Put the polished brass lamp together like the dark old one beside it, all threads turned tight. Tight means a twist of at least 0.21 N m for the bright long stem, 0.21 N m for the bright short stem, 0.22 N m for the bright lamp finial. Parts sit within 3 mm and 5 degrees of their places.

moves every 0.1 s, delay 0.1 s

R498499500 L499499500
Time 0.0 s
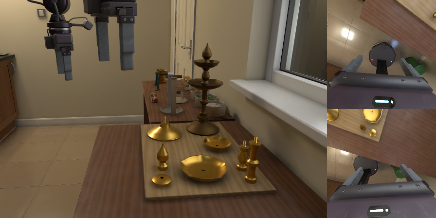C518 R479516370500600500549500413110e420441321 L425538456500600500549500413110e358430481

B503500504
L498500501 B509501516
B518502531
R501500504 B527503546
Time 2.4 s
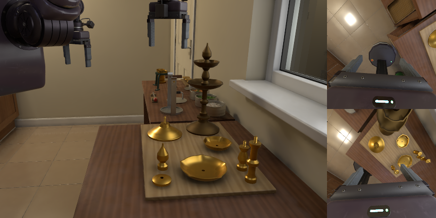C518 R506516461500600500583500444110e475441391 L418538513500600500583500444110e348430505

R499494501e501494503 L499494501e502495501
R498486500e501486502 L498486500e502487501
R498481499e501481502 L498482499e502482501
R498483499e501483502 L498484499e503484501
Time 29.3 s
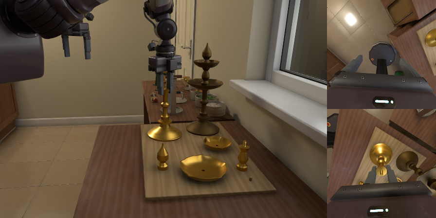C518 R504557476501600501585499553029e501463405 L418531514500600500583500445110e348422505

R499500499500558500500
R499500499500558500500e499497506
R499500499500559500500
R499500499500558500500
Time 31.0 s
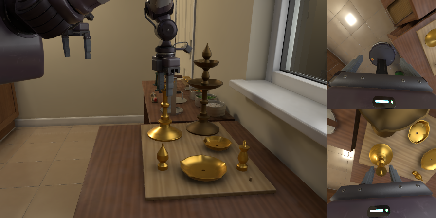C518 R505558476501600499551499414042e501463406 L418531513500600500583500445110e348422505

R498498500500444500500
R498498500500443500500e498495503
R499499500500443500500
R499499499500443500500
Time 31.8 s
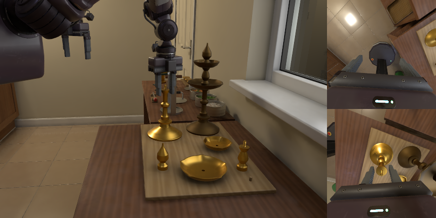C518 R504558475500600500582500558042e498457407 L418531513500600500583500445110e348422505

R499498499500443500500e497493504
R499498499501443500500
R498499499500443500500
R498499500500443499500
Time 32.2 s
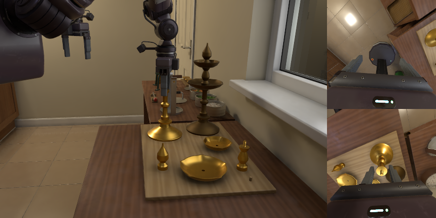C518 R505557475500600501498499600042e496452409 L418531513500600500583500445110e348422505

R498499500500443499500
R498499499500443500500e497495505
R499499499500443500500e499499503
R499499500500443500500e500501503
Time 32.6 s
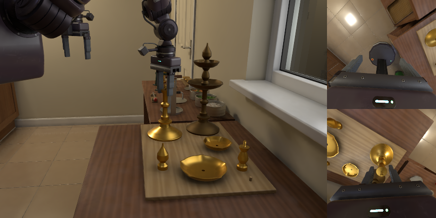C518 R504557475500600500430500571042e494449411 L418531514500600500583500444110e348422505

R499498500500443500500e500500503
R499498500500443500500e501501502
R499499500500443500500e500500503
R498499499500443500500e501501502
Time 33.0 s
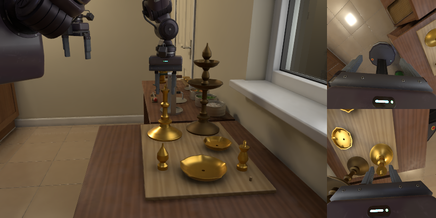C518 R504557476500600500400500493042e494449411 L418531513500600500583500444110e348422505

R499499499500443500500e500500502
R499499499500443500500e501501502
R499499500500443499500e500500503
R498499500500446500460
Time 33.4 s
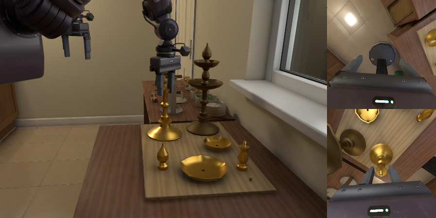C518 R504557475500600500441500419042e494449411 L418531513500600500583500445110e348422505

R498499499500463500460
R499498500500482500460
R499499500500493500500
R499499499500498500469
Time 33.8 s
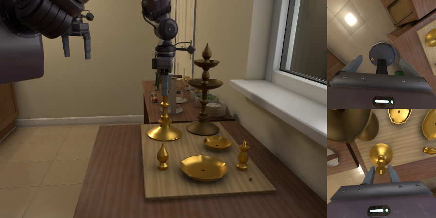C518 R504557476500600500495500400030e492447412 L418531514500600500583500445110e348422505

hold
hold
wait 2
R499499499500525500500
R499499499500549500500
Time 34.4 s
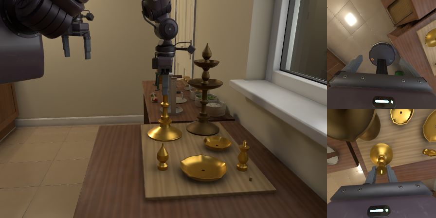C518 R504557476500600500496500400029e492447412 L418531514500600500583500445110e348422505

R499499499500557500500e510514496
R499499499500557500500
R499499499500557500500
R499499499500557500500
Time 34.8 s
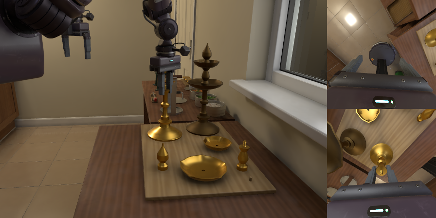C518 R504557476500600500419500441029e496453409 L418531514500600500583500444110e348422505

R499499499500558500500
R499500499500558500500e506512498
R499500499500557500500
R499500499500557500500
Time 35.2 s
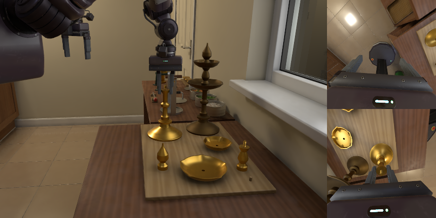C518 R504557476500600500403500524029e499457407 L418531513500600500583500444110e348422505

R499500499500558500500
R499500499500558500500e504509500
R499500499500557500500
R499500499500557500500
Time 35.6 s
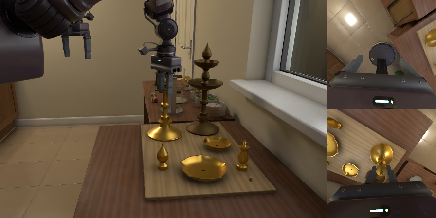C518 R504557476500600500447500585029e500460406 L418531514500600500583500444110e348422505

R499500499500557500500
R499500499500558500500e500500504
R499500499500558500500
R499500499500557500500
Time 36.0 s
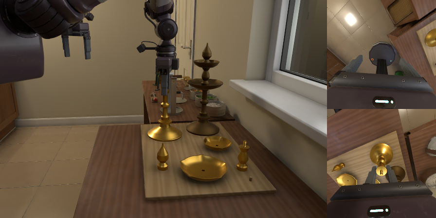C518 R504557476500600500530500595029e500462406 L418531513500600500583500445110e348422505

R499500499500557500500e500499503
R499500499500558500500
R499500499500558500500
R499500499500557500500e499498503
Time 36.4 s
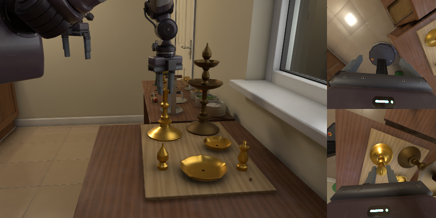C518 R504557476500600500596500528029e501463405 L418531514500600500583500445110e348422505

R499500499500557500500
R499500499500557500500
R499500499500557500500e500498503
R499500499500554500513
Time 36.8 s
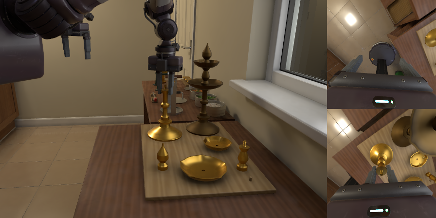C518 R504557476500600500589500455029e501463406 L418531514500600500583500444110e348423505

R499500499500538500500
R499500499500519500500
hold
R498498500500501500500
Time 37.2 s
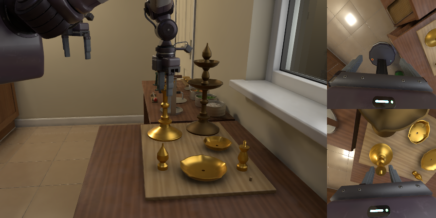C518 R505558475500600500550500413042e501463406 L418531513500600500583500444110e348422505

hold
hold
hold
hold
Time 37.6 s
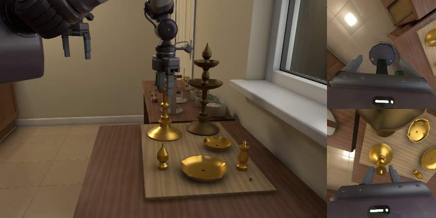C518 R504557475500600500549500413042e501462406 L418531513500600500583500444110e348422505

R499499500500476500500
R498499500500452500500
R498499499500444500500
R498499499500443500500
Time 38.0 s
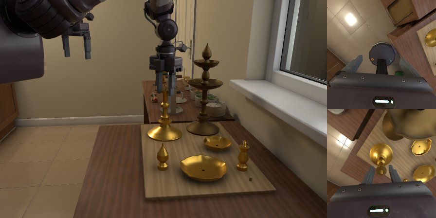C518 R504557475500600500583500444042e500461406 L418531513500600500583500444110e348422505

R499499500500442500500
R499499500500443500500
R499499499500443500500
R499499499500443500500e496492504
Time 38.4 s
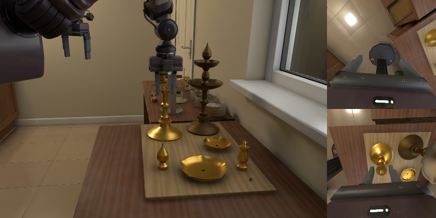C518 R504557475500600500596500527042e498457408 L418531513500600500583500445110e348422505

R498499500500443500500
R498499500500443500500
R499499500500442500500
R499499499501442500500
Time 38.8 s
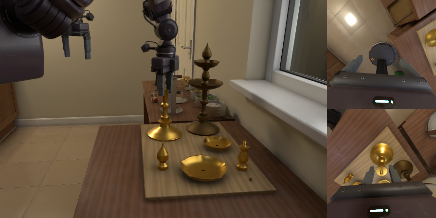C518 R504557475500600500542501591042e496452409 L418531513500600500583500444110e348422505

R498499499501443500500
R498499499500443500500e499498504
R499499500500443499500
R499499500500443500500e502502502
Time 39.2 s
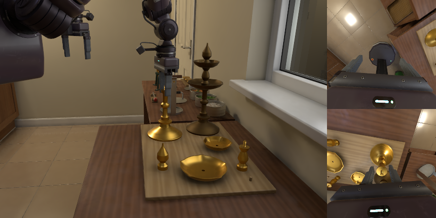C518 R504557475500600500457500590042e494449411 L418531513500600500583500445110e348422505

R499498500500443500500
R499499499500443500500e502503501
R498499499500442500500
R498499499500443500500e501503501
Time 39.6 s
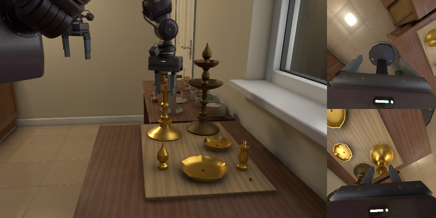C518 R504557475500600500403500526042e494449411 L418531514500600500583500444110e348422505

R499499500500443500500
R499499500500443500500e501500502
R499498500500443500500e501500502
R498500499500443500500e501502501
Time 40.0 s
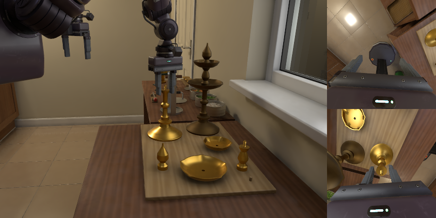C518 R504557475500600500425500434042e494449411 L418531514500600500583500445110e348422505

R499499499500443500500e500500502
R499499500500446500460
R499499500500463500460
R498499500500481500460
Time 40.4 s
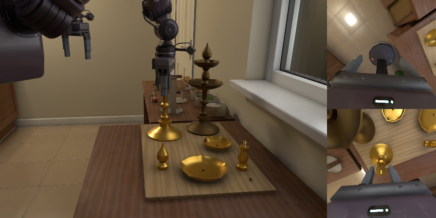C518 R505557475500600500485500401042e493448411 L418531513500600500583500444110e348422505

hold
R498499499500499500470
R498499499500500500500
hold
hold
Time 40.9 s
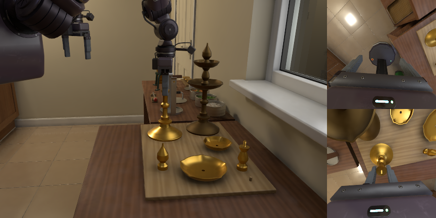C518 R504557476500600500495500400029e492447412 L418531514500600500583500444110e348422505

hold
R498499499500524500500
R498499499500548500500
R498499499500557500500e509514495
R498499499500558500500
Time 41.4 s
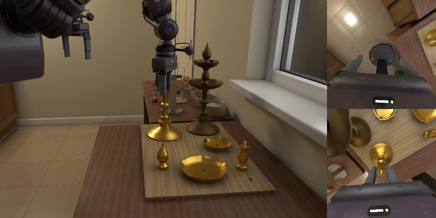C518 R504557476500600500442500419029e495450410 L418531514500600500583500445110e348422505

R498499499500557500500
R498499499500557500500
R499499499500557500500
R499499499500558500500e507513497
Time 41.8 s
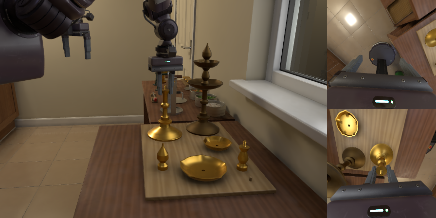C518 R504557476500600500402500481029e497454409 L418531514500600500583500444110e348422505

R499499499500558500500
R499499499500557500500
R499499499500557500500
R499499499500557499500
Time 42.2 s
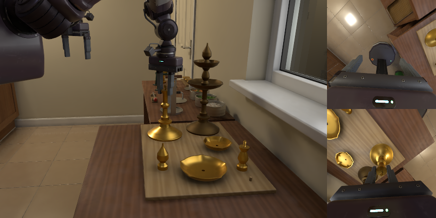C518 R504557476500600500422500563029e499458407 L418531514500600500583500445110e348422505

R499499499500557499500e504509500
R499499499500558500500
R499499499500557500500e501501503
R499499499500557500500
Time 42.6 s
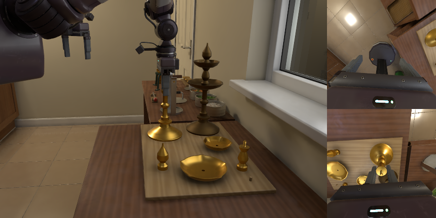C518 R504557476500600500498500600029e501462406 L418531514500600500583500445110e348422505

R499499499500557500500
R499499499500557500500e500500502
R499499499500557500500
R499499499500558500500
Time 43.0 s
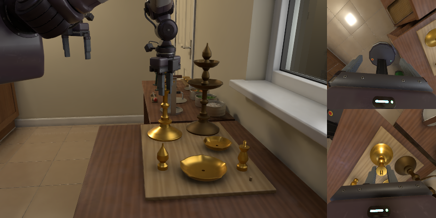C518 R504558476500600500574500567029e501462405 L418531514500600500583500444110e348422505

R499499499500558500500e499498504
R499499499500557500500e498494505
R499499499500557500500
R499499499500557500500
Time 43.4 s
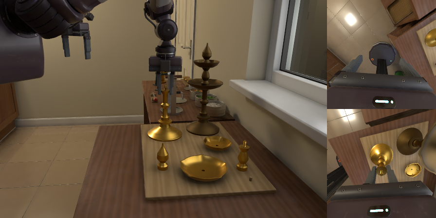C518 R504558476500600500599500486029e501462406 L418531514500600500583500444110e348422505

R499499498500557500500e499498504
R498499499500554500513
R498499499500537500500
R498499499500518500500
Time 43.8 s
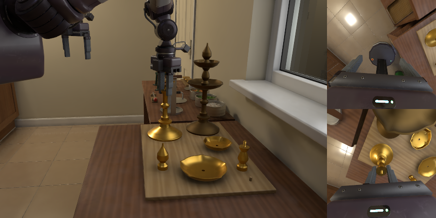C518 R504558476500600500558500419029e501462406 L418531514500600500583500444110e348422505

R498499499500506500500
hold
R499499500500500500500
hold
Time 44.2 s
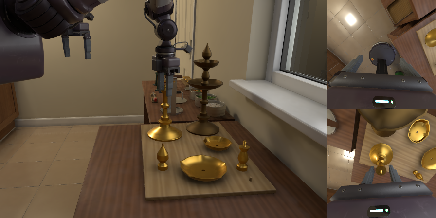C518 R504558475500600500550500413042e501463406 L418531513500600500583500444110e348422505

hold
hold
R498499500500477500500
R498499500500454500500
R498499499500446500500
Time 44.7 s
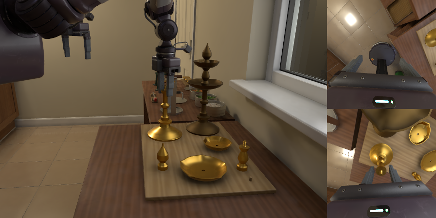C518 R504558475500600500561500421042e501462406 L418531513500600500583500445110e348422505

R499499499500445500500
R499499499500445500500
R499499500500445500500
R498499500500446500500e497493505
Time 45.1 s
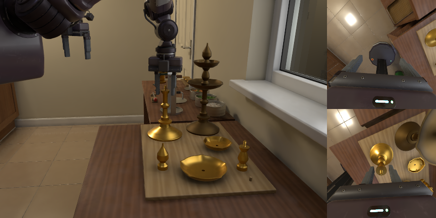C518 R504558475500600500600500502042e498457407 L418531513500600500583500445110e348422505

R498499500500446499500
R499499500500445499500
R499499499500445500500
R499498500500445500500
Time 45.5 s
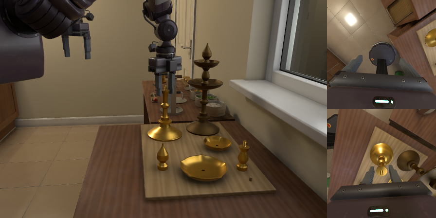C518 R504558475500600500573500568042e497454409 L418531513500600500583500444110e348422505

R498499499500449500460
R498499499500465500460
R499499499500482500460
R499499500
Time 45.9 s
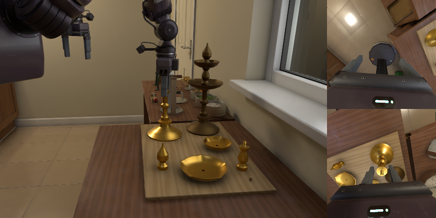C518 R504558475500600500511500599042e495450410 L418531513500600500583500444110e348422505

R499499500500499500469
hold
hold
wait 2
R499499499500523500500
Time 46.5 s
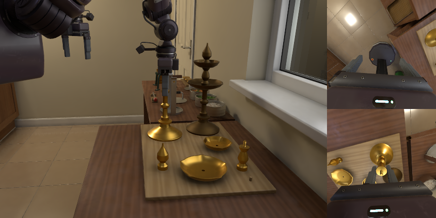C518 R504558476500600500506500600029e495450411 L418531513500600500583500444110e348422505

R499500499500547500500
R499500499500555500500
R499500499500556500500
R499501499500556500500
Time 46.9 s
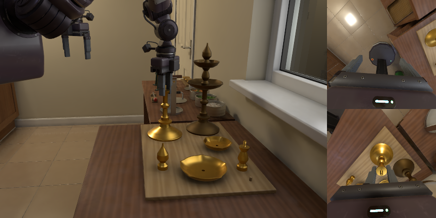C518 R504558476500600500566500575029e496453409 L418531513500600500583500445110e348422505

R499501499500556500500
R499501499500556500500
R499502499500556500500
R499502499500556500500
